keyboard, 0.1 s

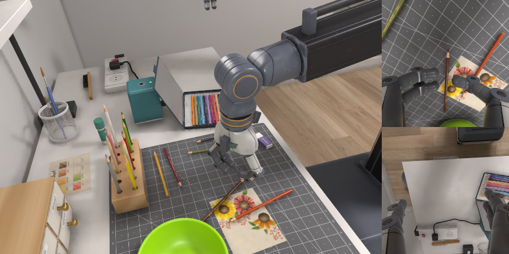R 26 267 1026, 0 100 0, 23 0 -97, 126, tips 0 -75 146, 12 74 147, -12 74 147. L 61 480 420, 0 100 2, 72 1 -69, 18, tips 0 18 129, 12 -17 131, -12 -16 130. Camera 532, -5 63 78, 100 8 0

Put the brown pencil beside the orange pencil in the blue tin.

L> x1
